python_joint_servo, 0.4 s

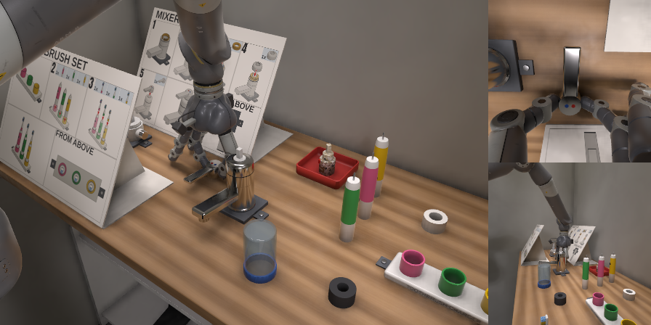R joints 34 62 39 89 -64 55 -61, 658 -80 25, 0 0 -100, 32 95 0, 30, tips 0 -28 175, 30 104 173, 0 26 178, -30 103 173. Torso joints 863. Base. Camera -111 -482 616, 76 33 -56, 38 -93 -2
arm.servo_j([0.595, 1.087, 0.675, 1.554, -1.116, 0.960, -1.066])
arm.gripper.move(0.030)
arm.move_thumb(0.000, -0.028, 0.175)
arm.move_index(0.030, 0.104, 0.173)
arm.move_middle(0.000, 0.026, 0.178)
arm.move_ring(-0.030, 0.103, 0.173)
torso.move(0.863)
base.move(0.000, 0.000, 0.000)

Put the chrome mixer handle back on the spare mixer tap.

arm.servo_j([0.613, 1.016, 0.703, 1.571, -1.081, 1.014, -1.111])
arm.gripper.move(0.015)
arm.move_thumb(0.000, 0.000, 0.163)
arm.move_index(0.030, 0.108, 0.170)
arm.move_middle(0.000, -0.020, 0.154)
arm.move_ring(-0.030, 0.109, 0.169)
